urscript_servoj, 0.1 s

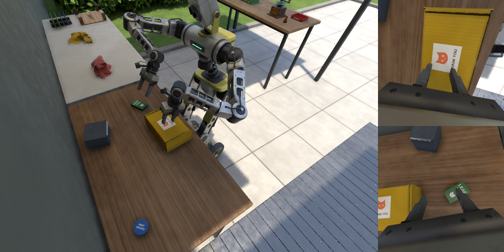R joints 106 29 -109 121 -120 75 99, 454 -71 146, 57 1 -82, 1 -100 0, 70. L joints 56 45 -49 110 -113 97 -49, 467 182 122, 23 -17 -96, -95 18 -25, 44. Torso joints 378. Base. Camera 818 733 853, -43 -48 -77, -76 65 2
servoj([1.8462, 0.5023, -1.9099, 2.1186, -2.1006, 1.3142, 1.7257]) # right
rq_move(92) # right
servoj([0.9835, 0.7773, -0.8483, 1.9146, -1.9642, 1.6848, -0.8637]) # left
rq_move(153) # left
set_torso([0.378])
set_base([0.000, 0.000, 0.0000])

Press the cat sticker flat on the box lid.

servoj([1.8479, 0.5032, -1.9087, 2.1188, -2.0980, 1.3141, 1.7239]) # right
servoj([1.1017, 0.6628, -0.9479, 1.7585, -1.9388, 1.8157, -0.8458]) # left
set_torso([0.377])
set_base([0.000, 0.000, -0.0001])
